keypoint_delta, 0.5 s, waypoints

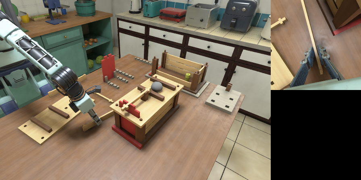R -181 593 557, 24 95 19, 63 -1 -78, 18. Base. Camera 625, 0 60 80, 100 0 0

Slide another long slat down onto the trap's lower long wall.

R500500500511500487489500514 B500500500
